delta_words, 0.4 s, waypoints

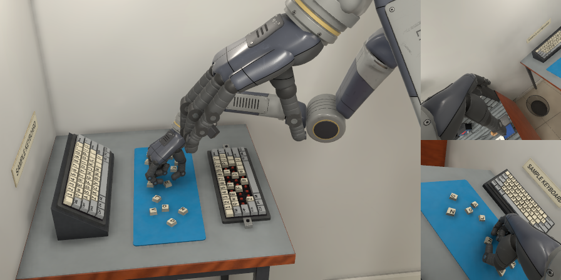R -110 738 1003, 1 100 -1, -88 1 -47, 11, tips 17 29 107, 17 65 108, 7 43 75, -10 40 66, -21 39 59. L 39 275 469, 0 100 0, 100 0 1, 96, tips 15 12 123, 21 -106 124, 4 -106 125, -13 -107 122, -28 -104 102. Base. Camera 750, 0 52 85, 100 0 0

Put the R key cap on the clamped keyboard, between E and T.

R down 9 tipaway 0 close 1t500500500i500500500m500500500r500500501l500500500 L right 1 B500500500
